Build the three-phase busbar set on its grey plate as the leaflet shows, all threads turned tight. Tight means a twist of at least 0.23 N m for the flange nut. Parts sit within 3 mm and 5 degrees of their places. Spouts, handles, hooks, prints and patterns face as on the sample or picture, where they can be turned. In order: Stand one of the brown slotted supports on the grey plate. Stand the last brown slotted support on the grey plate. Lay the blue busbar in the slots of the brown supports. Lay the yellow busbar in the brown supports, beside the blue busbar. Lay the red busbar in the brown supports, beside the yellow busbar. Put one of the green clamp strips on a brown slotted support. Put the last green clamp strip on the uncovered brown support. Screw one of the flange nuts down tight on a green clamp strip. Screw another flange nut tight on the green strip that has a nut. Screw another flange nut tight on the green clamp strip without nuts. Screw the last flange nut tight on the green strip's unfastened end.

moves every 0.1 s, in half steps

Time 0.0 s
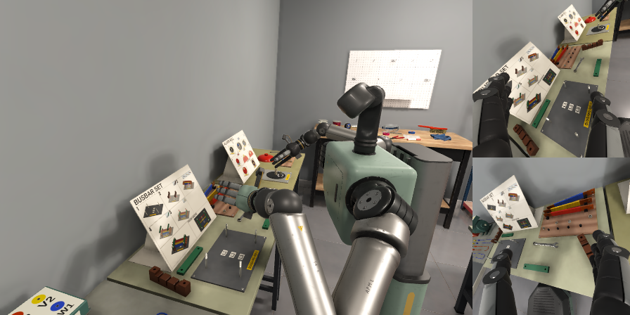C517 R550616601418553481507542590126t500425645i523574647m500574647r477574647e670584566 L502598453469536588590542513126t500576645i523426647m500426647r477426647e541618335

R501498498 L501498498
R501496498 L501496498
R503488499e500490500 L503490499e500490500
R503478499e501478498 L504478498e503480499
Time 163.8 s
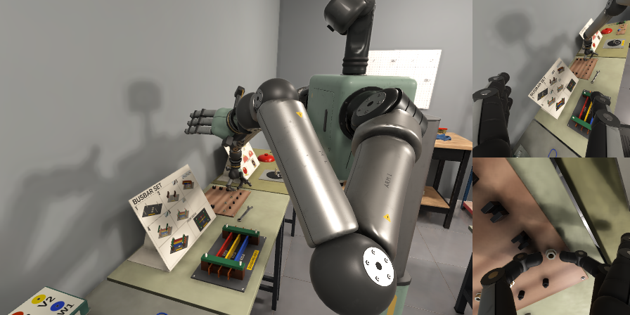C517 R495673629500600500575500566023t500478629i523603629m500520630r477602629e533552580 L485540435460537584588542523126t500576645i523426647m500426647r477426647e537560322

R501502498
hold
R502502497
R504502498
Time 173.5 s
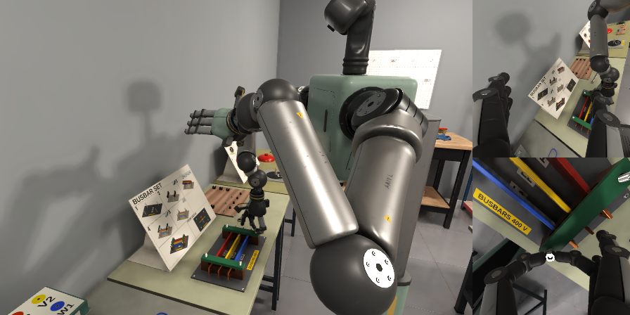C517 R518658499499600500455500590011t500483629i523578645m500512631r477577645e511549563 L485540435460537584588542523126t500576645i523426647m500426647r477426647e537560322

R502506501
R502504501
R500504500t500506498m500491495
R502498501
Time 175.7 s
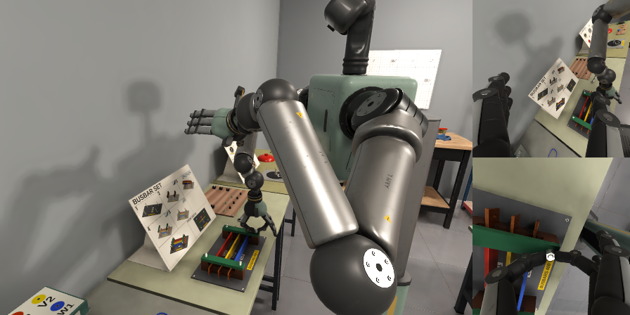C517 R518659499505600500600495494011t500484629i523578645m500512631r477577645e516556565 L485540435460537584588542523126t500576645i523426647m500426647r477426647e537560322

R503500499500602500500
R503500499500604500500e519504515
R503502499502604501500
R505502499502604501500
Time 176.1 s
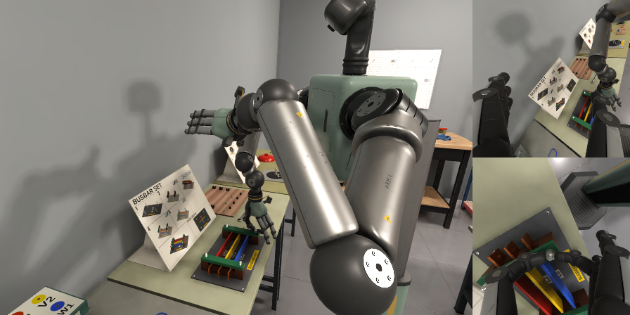C517 R518659499503600496567495426011t500484629i523578645m500512631r477577645e520558569 L485540435460537584588542523126t500576645i523426647m500426647r477426647e537560322

R504502500500602500500
R504502500500604500500
R504502500502604501500e515508506
R505502499502604501500
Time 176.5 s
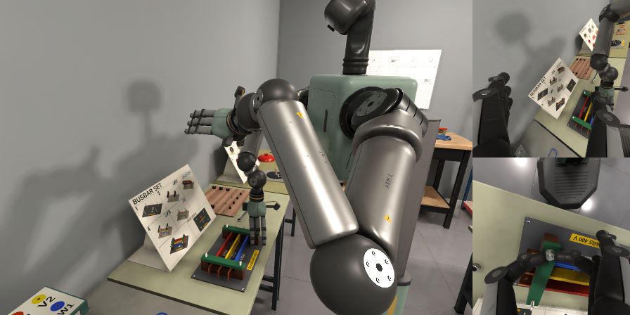C517 R518659499499600495496495400011t500483629i523578645m500512631r477577645e525560571 L485540435460537584588542523126t500576645i523426647m500426647r477426647e537560322

R505502499500602500500
R505502499499602502500
R507502500497602505500e517510507
R507502500492602509500
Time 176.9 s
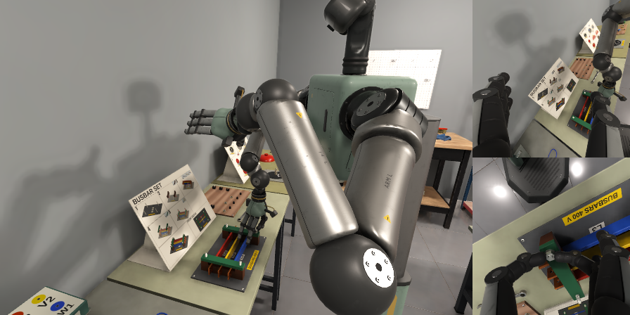C517 R517659499492600495427491432010t500484629i523578645m500512630r477577645e528562572 L485540435460537584588542523126t500576645i523426647m500426647r477426647e537560322

R507502500491602516500
R507502500494602515500
R508502498498598511500t500505498m500491495e510542483
R506502497499576506500t500501499m500496498
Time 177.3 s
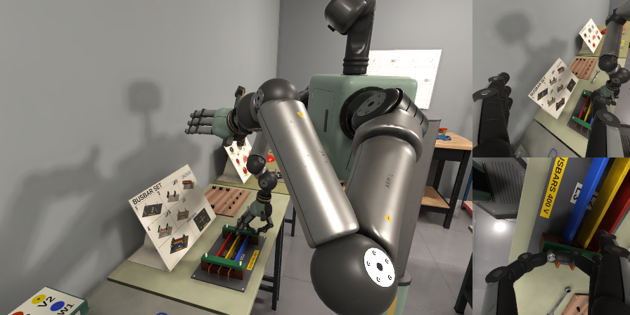C517 R517659499481598500402481498010t500485628i523578645m500513631r477577645e534567573 L485540435460537584588542523126t500576645i523426647m500426647r477426647e537560322

R506502497501544503500t500499501m500499500
R506498497500508500500t500498501m500500499
R504496498500474500500t500497501
R504496500499440497500t500497500m500500499e505468524
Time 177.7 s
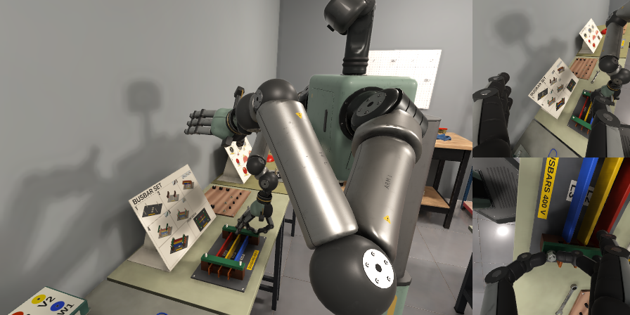C517 R518659499481598500402481496013t500483629i523578645m500515631r477577645e534569572 L485540434460536584588542523126t500576645i523426647m500426647r477426647e537560322

R503498502501416494500t500496500m500502500
R502498501503404488500t500495500i500508496m500505500r500508496
R501498498506400485500t500497500i500514492m500506499r500514492
R498498499507398488500i500514492m500504499r500514492
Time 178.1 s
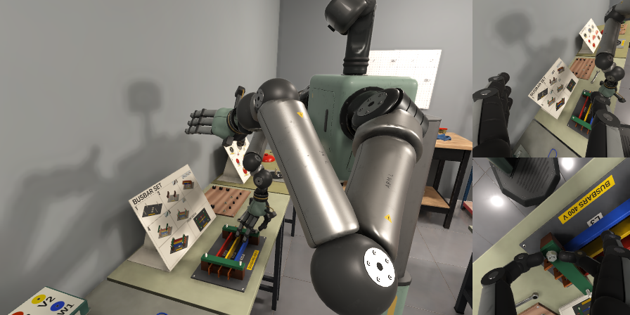C517 R518659499492600494428490431022t500480628i523587641m500519630r477586641e532563574 L485540435460537584588542523126t500576645i523426647m500426647r477426647e537560322

R498500499507400492500i500513492m500501500r500513491e468490484
R502500501505402496500i500511492r500512492
R502498501501400498500i500508494r500510493
R503498502498400499500r500507494
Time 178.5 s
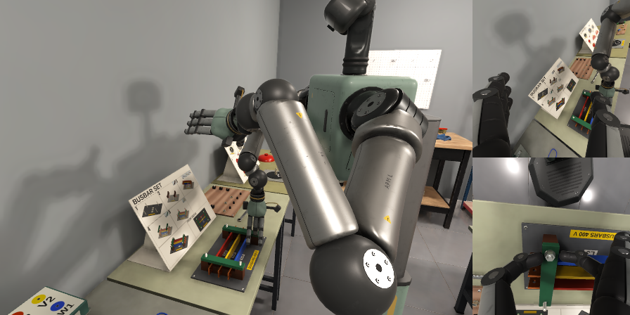C517 R518659499499600494494494400023t500479628i523599633m500520631r477600631e527561572 L485540434460537584588542523126t500576645i523426647m500426647r477426647e537560322

R502500501498400499500i500504496r500503497
R502500501500400500500e476490489
R503498499500400500500i500504496
R500498500498400499500i500503498r500502498
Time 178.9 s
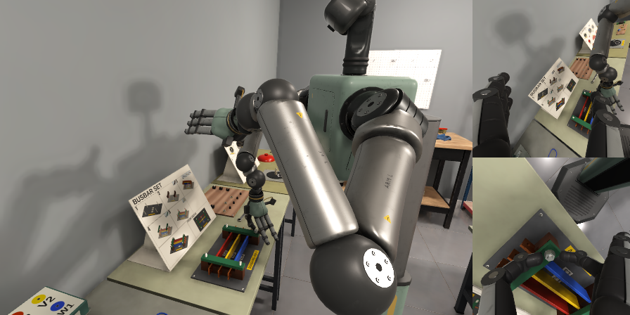C517 R518659499503600496564495423023t500479628i523599633m500520631r477598633e523559570 L485540435460537584588542523126t500576645i523426647m500426647r477426647e537560322

R500500500498400499500e477490484
R502500501498398499500i500504496e468484479
R502498501500400500500i500502498r500503498
R502498501500398500500r500505495
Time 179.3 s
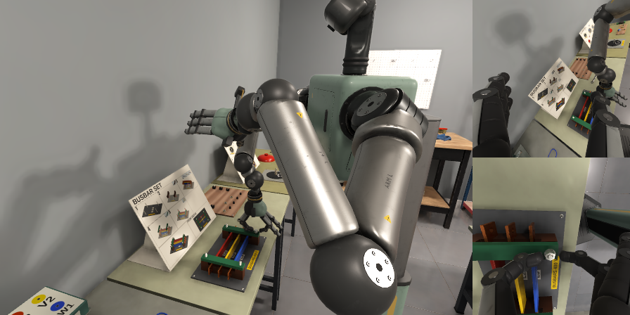C517 R518659499505600500599495488023t500479628i523602629m500520631r477598633e518557566 L485540435460537584588542523126t500576645i523426647m500426647r477426647e537560322

R502498501498400499500t500501501m500498500
R502500501498400499500t500505501m500495500
R502500501500402500500m500495500e475490479
R500498500500424500500m500495500
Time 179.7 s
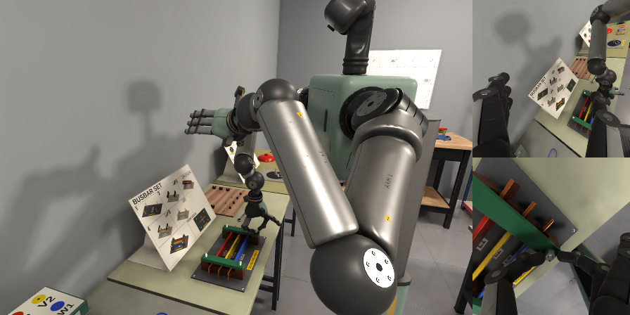C517 R518659499504600504582494557015t500482629i523602629m500516631r477602629e513556563 L485540435460537584588542523126t500576645i523426647m500426647r477426647e537560322

R500498500500450500500t500504500m500495500
R503500499500476500500m500496500
Rt500503500m500497500
Rt500500498m500497498
Rt500502497i500496503m500493496r500499502
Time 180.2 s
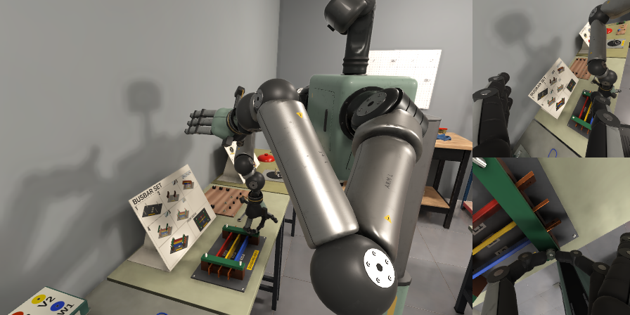C517 R518659499504600505572494569011t500485630i523602629m500513631r477602629e512555561 L485540435460537584588542523126t500576645i523426647m500426647r477426647e537560322

R502500501500502500500t500505496i500494505m500489494r500496504
R503498499500514500500t500506496i500494505m500489494r500494505
R501498498498530499500t500507496i500494505m500488494r500494505
R501498498500558500500i500494505r500494505
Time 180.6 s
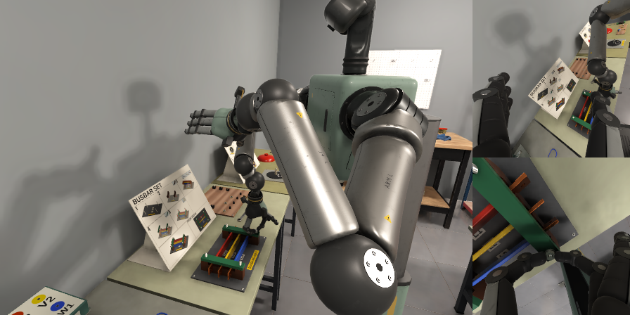C517 R518659499505600504579494561010t500484629i523596634m500512631r477598633e513555562 L485540435460537584588542523126t500576645i523426647m500426647r477426647e537560322

R504498498502586501500i500493505r500494505
R504498498502598501500i500493504r500493505
R503500499500600500500i500493504r500493505e519504515
R503500499500600500500t500505497i500494504m500493496
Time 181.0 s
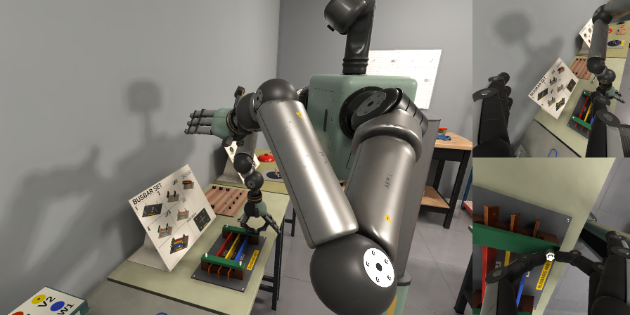C517 R518659499506600500600494497010t500484629i523588640m500512631r477591639e517557566 L485540435460537584588542523126t500576645i523426647m500426647r477426647e537560322

R503500499502602501500t500503498i500497502m500494497
R503500499502600501500i500501500r500501499
R503500499502600501500i500503498r500503497
R503500499503600499500t500504498i500504497r500504497e515504511
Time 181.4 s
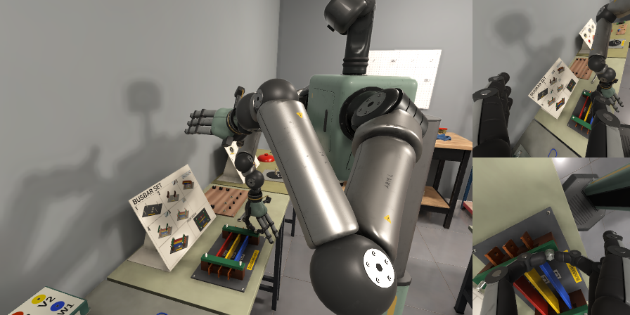C517 R518659499504600496571494429010t500483629i523587641m500512631r477589640e522559569 L485540435460537584588542523126t500576645i523426647m500426647r477426647e537560322

R503500499503600499500i500504497r500502499
R504500500502600501500
R504500500502600501500r500499500
R504500500502600501500r500501499e511508504
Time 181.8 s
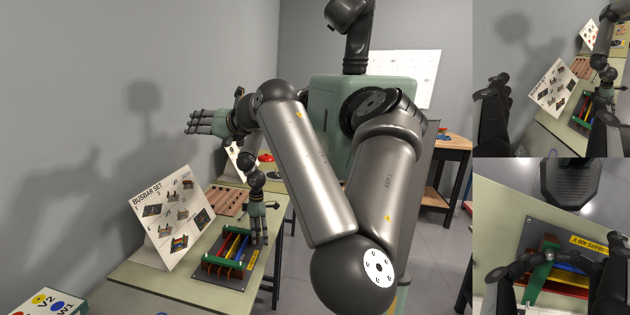C517 R518659498500600494503494400010t500483629i523591638m500512631r477591638e526560571 L485540435460537584588542523126t500576645i523426647m500426647r477426647e537560322

R505500499502602501500
R507500500499602502500r500501499
R507500500495602504500
R507500500492600509500e526506515
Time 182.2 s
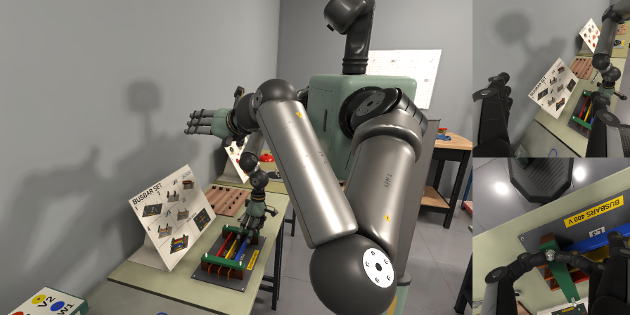C517 R517659499494600494434492426010t500484629i523591638m500512631r477592637e529562573 L485540435460537584588542523126t500576645i523426647m500426647r477426647e537560322

R507500500492600514500
R507500500495600513500t500504498i500499501m500493496r500498501
R507500500498596511500m500493497r500498502e513540482
R505500499501576505500t500501500i500499500m500497499r500499500
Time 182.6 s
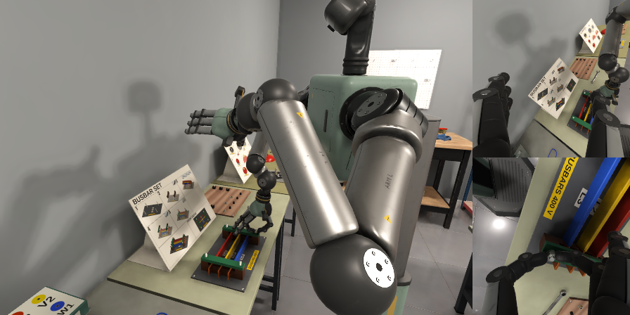C517 R517659499482598498402482491010t500485629i523591638m500513631r477590638e534567573 L485540435460537584588542523126t500576645i523426647m500426647r477426647e537560322

R505500499501546503500t500499500i500500499m500499499r500501499
R505498499500510500500t500498500i500501499m500500499
R504498500500476500500t500497500
R503498502499442497500m500500499
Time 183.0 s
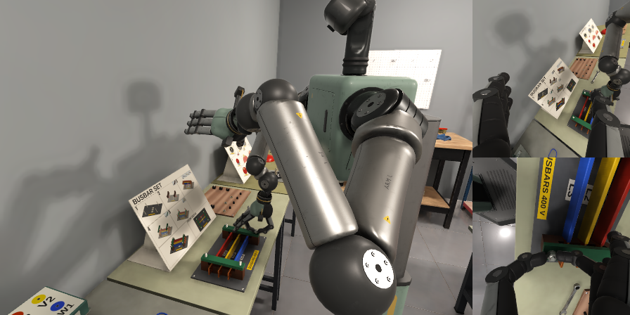C517 R518659498481598500402481502013t500484629i523591638m500515631r477591637e534569572 L485540434460536584588542523126t500576645i523426647m500426647r477426647e537560322

R503498502500416493500t500496500m500502499e502464524
R500498500503402488500t500495500i500503498m500506499r500503498
R498500499506394485500t500496500i500507495r500506496
R499500497507390488500i500508494r500507495
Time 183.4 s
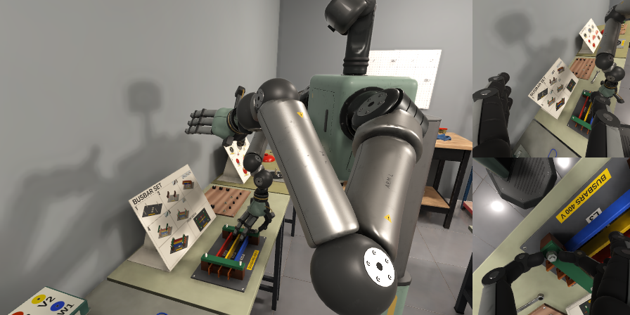C517 R518659499492599494423490437021t500480629i523593636m500519630r477593636e532564574 L485540435460537584588542523126t500576645i523426647m500426647r477426647e537560322

R501498498506392494500i500508494m500501500r500506496e470488488
R502498501501392498500m500499500r500506496
R502498501498392499500i500504497r500505496
R503498502498394499500
